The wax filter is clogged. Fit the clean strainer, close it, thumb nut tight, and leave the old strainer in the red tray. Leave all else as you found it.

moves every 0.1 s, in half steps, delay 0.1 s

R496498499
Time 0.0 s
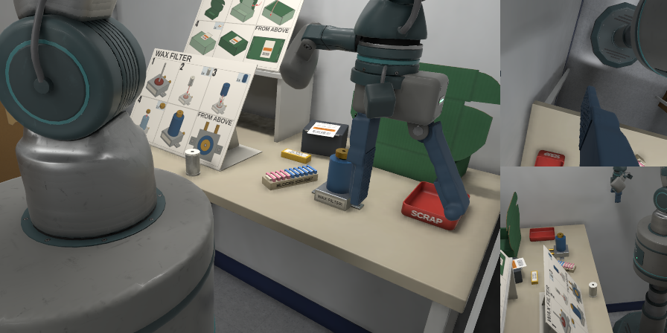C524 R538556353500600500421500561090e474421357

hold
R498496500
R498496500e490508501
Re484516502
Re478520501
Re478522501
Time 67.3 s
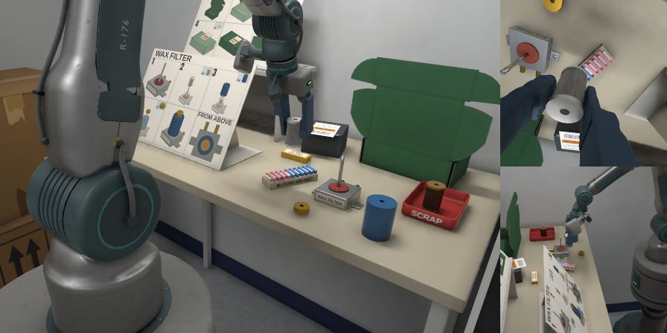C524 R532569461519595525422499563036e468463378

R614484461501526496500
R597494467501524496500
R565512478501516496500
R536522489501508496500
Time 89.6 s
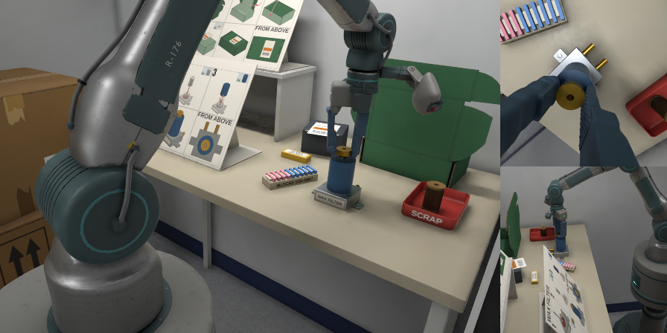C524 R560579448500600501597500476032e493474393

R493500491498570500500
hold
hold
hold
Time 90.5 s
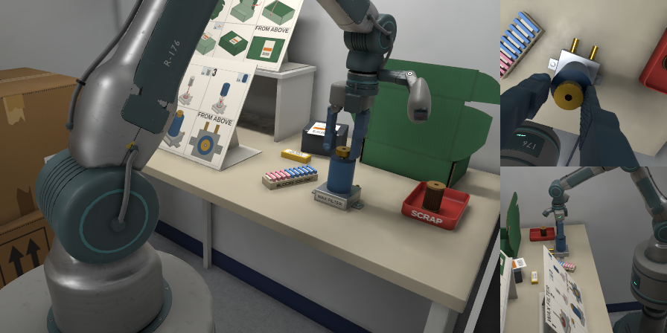C524 R560579447500600500586500449042e493474392

R499496520500374500500
R493496519500374500500
R489498519502374500500
R486496516502376500500
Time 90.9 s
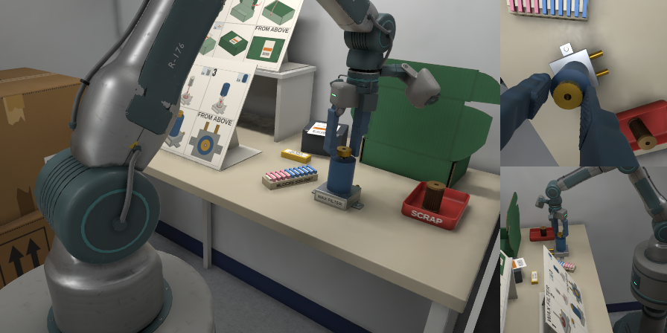C524 R560579451500600499594500535042e494476394

R484496512502376500500
R481496508502376500500
R477498505502376500500
R478498501500376502500
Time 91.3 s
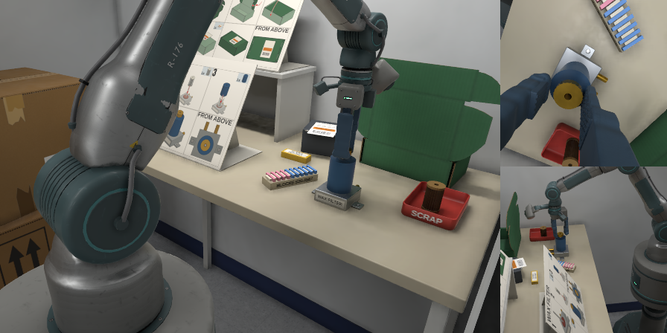C524 R557579454500600500531500595042e493475395

R478498495500376502500
R481498491502376502500
R480498487502374502500
R484498484500374502500
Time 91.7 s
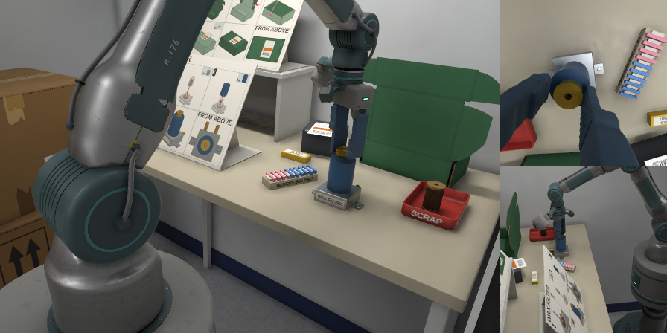C524 R553579453500600500446500584042e490474394

R488498480500376502500
R493496479500376502500
R497496477500376500500
R501498478500376500500
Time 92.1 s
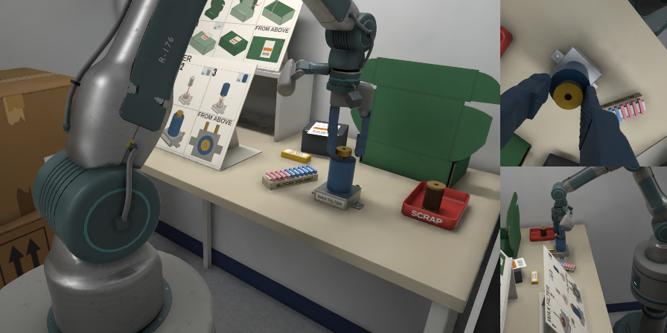C524 R551579449500600500400500498042e488471391

R507498481500376502500
R510498483500376502500
R514498486500374500500
R516498488500374500500
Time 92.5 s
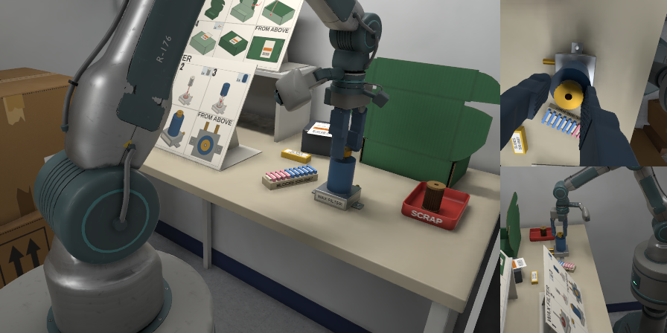C524 R553579446499600501439500421042e489471390

R517498492498376500500
R518498498498376500500
R516498502500384498487
R509496505500424498500
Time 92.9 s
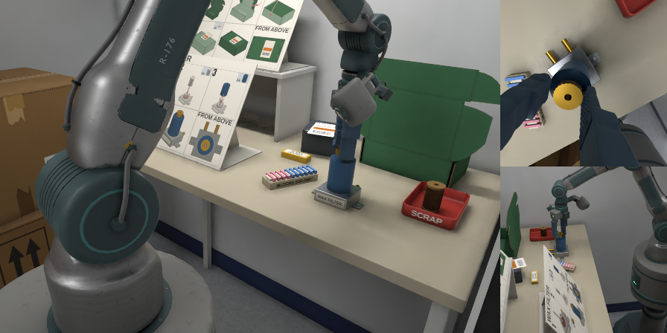C524 R556579445499600500512500401042e491472390

R499496504500478498500
R490498501500546498500
R482498496500598498500
R480498499500622500500
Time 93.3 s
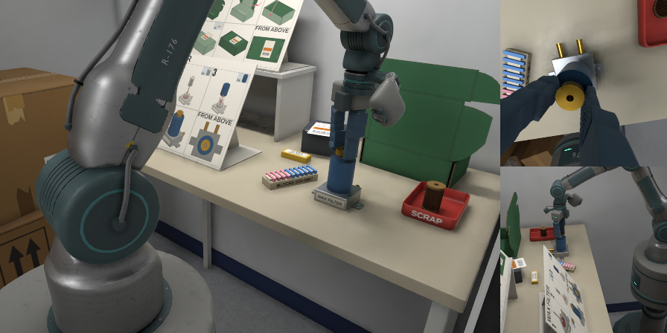C524 R557579445500600500523500403033e490472390

R479498503500626500495
R481498508500626500500
R483498510502624500500
R486498512502624500500
